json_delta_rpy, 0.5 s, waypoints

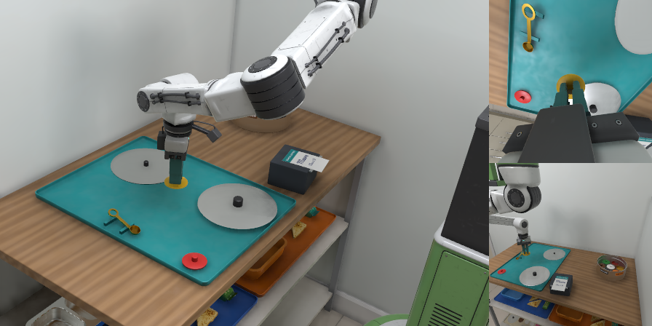R 576 265 116, 0 0 -100, 56 -83 0, 12. Base. Camera -203 1237 893, 45 -74 -50, -82 -56 10

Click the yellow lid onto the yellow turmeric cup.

{"arm": {"position": {"x": 46.1, "y": -193.7, "z": -0.6}, "rotation": {"roll": -0.1, "pitch": 0.0, "yaw": 0.0}, "grip": 0.08}, "base": {"forward": 0.2, "left": -0.2, "turn_left": 0.0}}
